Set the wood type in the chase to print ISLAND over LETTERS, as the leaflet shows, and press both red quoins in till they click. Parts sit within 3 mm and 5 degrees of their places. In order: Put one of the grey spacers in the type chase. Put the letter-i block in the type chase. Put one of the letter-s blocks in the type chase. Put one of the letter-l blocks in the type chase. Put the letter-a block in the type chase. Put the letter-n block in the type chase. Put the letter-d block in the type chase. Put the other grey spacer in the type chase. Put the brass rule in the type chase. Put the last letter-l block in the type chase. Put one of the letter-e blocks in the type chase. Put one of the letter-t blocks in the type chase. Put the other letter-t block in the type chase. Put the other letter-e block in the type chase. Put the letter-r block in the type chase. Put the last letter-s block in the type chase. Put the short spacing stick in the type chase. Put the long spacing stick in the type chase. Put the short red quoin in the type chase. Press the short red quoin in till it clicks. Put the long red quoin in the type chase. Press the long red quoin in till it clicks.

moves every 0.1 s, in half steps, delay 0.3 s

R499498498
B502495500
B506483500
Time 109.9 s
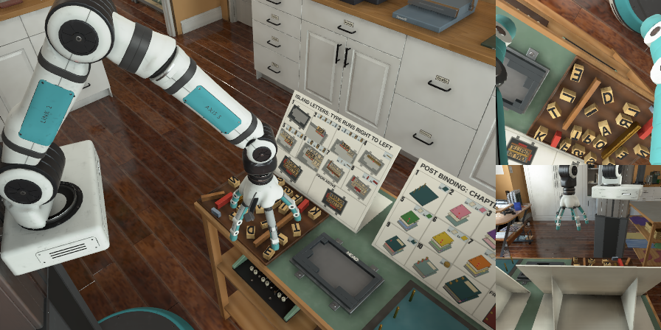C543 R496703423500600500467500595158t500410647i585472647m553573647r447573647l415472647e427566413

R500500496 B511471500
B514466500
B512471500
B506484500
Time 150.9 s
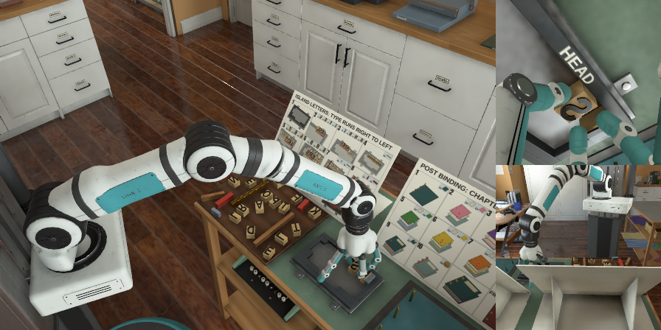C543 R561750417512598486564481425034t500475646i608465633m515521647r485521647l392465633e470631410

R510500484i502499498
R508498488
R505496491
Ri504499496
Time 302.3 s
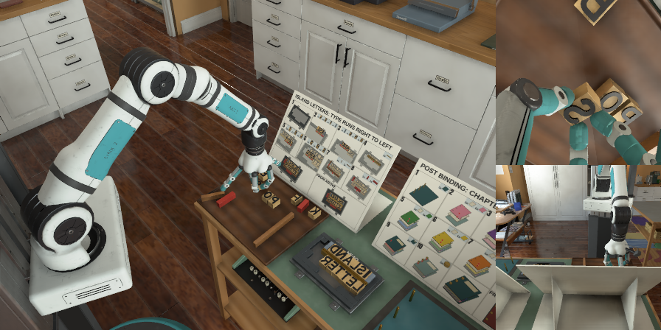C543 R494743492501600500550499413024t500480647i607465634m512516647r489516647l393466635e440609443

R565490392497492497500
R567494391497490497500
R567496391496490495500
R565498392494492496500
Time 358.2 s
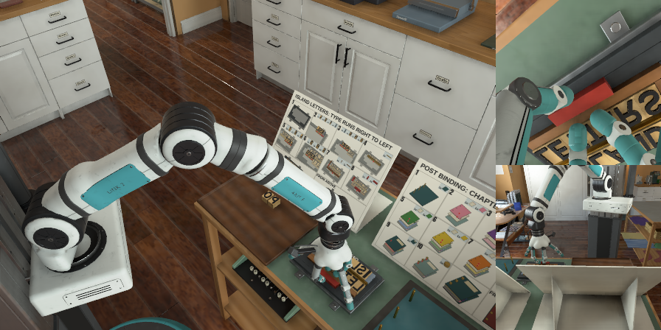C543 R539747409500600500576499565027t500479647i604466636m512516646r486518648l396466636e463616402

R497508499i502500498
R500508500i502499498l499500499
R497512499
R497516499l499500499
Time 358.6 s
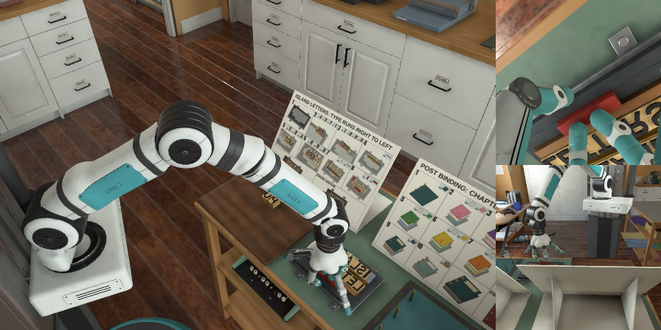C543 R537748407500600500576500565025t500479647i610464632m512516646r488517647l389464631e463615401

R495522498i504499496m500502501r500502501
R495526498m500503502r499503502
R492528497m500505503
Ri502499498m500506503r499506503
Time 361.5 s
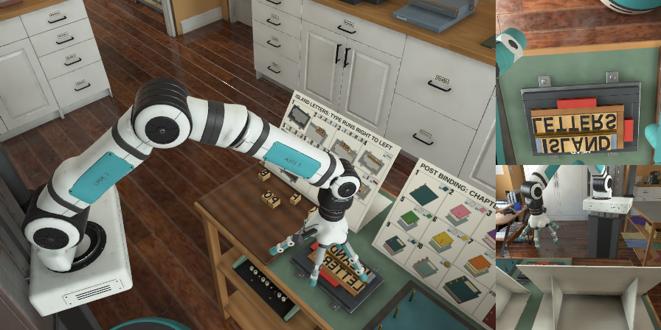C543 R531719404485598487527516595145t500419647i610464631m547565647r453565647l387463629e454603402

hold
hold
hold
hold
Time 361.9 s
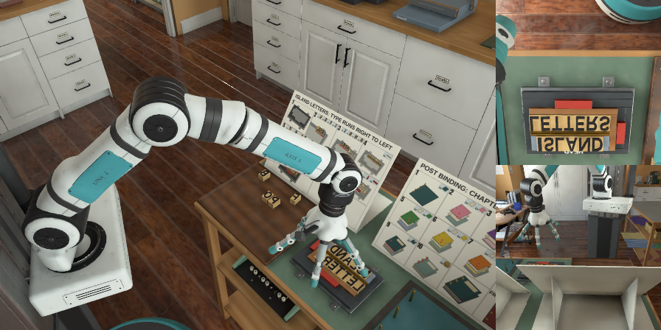C543 R530716404483598486521517596158t500410647i611464631m553572646r447572646l387463629e453603402

hold
hold
hold
hold
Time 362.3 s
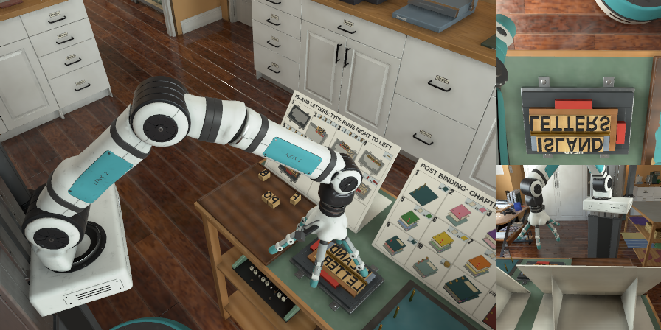C543 R530716404483598486521518596158t500410647i611464631m553573646r447573646l387463629e453603402

hold
hold
hold
hold
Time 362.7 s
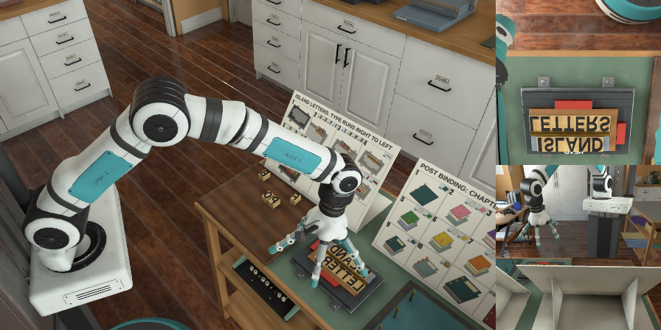C543 R530716404483598486521518596158t500410647i611464631m553573646r447573646l387463629e453603402

done
